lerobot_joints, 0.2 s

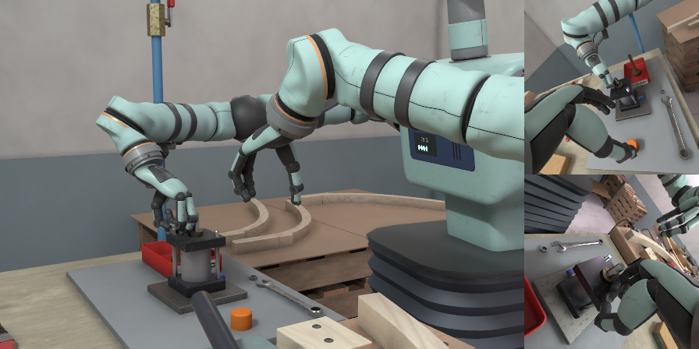R joints 85 26 -57 47 146 -110 -50, 563 -36 111, 0 1 -100, -54 84 1, 11, tips 15 23 90, 14 56 92, 5 37 62. L joints 67 69 -42 116 117 -76 37, 457 131 200, -19 -17 -97, -66 75 0, 60, tips 12 -3 104, 20 -76 105, 5 -75 105. Torso joints 222. Base. Camera 705 865 346, -30 -94 -15, -95 31 0
{"right_j1.pos": 85.3, "right_j2.pos": 25.8, "right_j3.pos": -56.7, "right_j4.pos": 47.4, "right_j5.pos": 145.7, "right_j6.pos": -110.3, "right_j7.pos": -50.0, "right_grip.pos": 13, "right_thumb_x.pos": 14.6, "right_thumb_y.pos": 22.9, "right_thumb_z.pos": 90.4, "right_index_x.pos": 14.4, "right_index_y.pos": 55.8, "right_index_z.pos": 91.6, "right_middle_x.pos": 5.2, "right_middle_y.pos": 36.7, "right_middle_z.pos": 62.3, "left_j1.pos": 66.6, "left_j2.pos": 68.7, "left_j3.pos": -41.8, "left_j4.pos": 116.2, "left_j5.pos": 117.0, "left_j6.pos": -75.5, "left_j7.pos": 37.1, "left_grip.pos": 74, "left_thumb_x.pos": 12.4, "left_thumb_y.pos": -3.1, "left_thumb_z.pos": 104.3, "left_index_x.pos": 19.9, "left_index_y.pos": -75.8, "left_index_z.pos": 105.2, "left_middle_x.pos": 5.2, "left_middle_y.pos": -75.4, "left_middle_z.pos": 105.3, "t1.pos": 222.2, "forward.pos": 0.0, "left.pos": 0.0, "turn_left.pos": 0.0}

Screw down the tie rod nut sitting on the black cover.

{"right_j1.pos": 85.0, "right_j2.pos": 26.9, "right_j3.pos": -57.0, "right_j4.pos": 49.6, "right_j5.pos": 144.4, "right_j6.pos": -108.2, "right_j7.pos": -48.3, "right_grip.pos": 6, "right_thumb_x.pos": 14.6, "right_thumb_y.pos": 27.9, "right_thumb_z.pos": 90.4, "right_index_x.pos": 15.4, "right_index_y.pos": 50.8, "right_index_z.pos": 91.6, "right_middle_x.pos": 5.2, "right_middle_y.pos": 37.1, "right_middle_z.pos": 61.8, "left_j1.pos": 66.6, "left_j2.pos": 68.7, "left_j3.pos": -41.8, "left_j4.pos": 116.2, "left_j5.pos": 116.9, "left_j6.pos": -75.6, "left_j7.pos": 37.1, "left_grip.pos": 74, "left_thumb_x.pos": 12.5, "left_thumb_y.pos": -2.9, "left_thumb_z.pos": 104.1, "left_index_x.pos": 19.8, "left_index_y.pos": -75.5, "left_index_z.pos": 104.9, "left_middle_x.pos": 5.2, "left_middle_y.pos": -75.6, "left_middle_z.pos": 105.3, "t1.pos": 222.2, "forward.pos": 0.1, "left.pos": 0.0, "turn_left.pos": 0.0}
